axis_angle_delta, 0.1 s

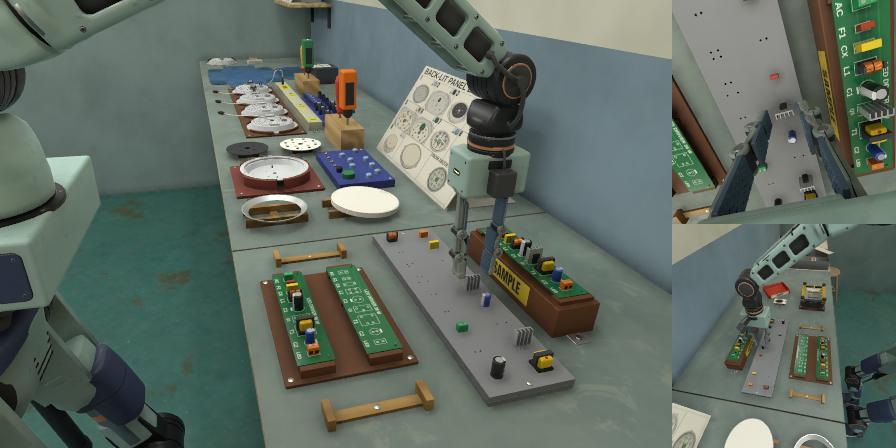R 655 26 67, 0 -1 -100, 100 4 0, 37. Base. Camera 305 -591 467, 18 88 -45, 98 -20 0

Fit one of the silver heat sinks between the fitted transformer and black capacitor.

position: 0.0 0.0 -0.4; rotation: 0.06 -0.96 -0.28 0.2
base: 0.0 0.0 0.0
